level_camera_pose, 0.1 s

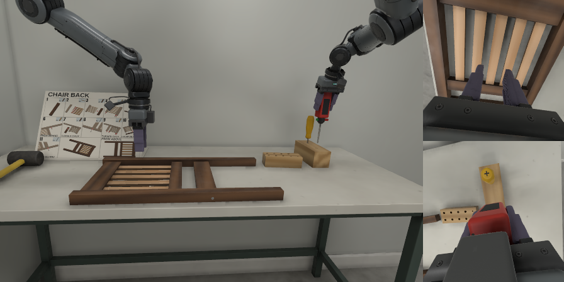R 462 103 1025, -3 94 33, 99 0 10, 46. L -223 226 782, 0 100 0, -9 0 100, 36. Base. Camera 349, 1 25 97, 100 -4 0
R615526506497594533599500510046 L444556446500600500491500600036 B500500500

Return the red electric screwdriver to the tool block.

R615527506497594533599500510036
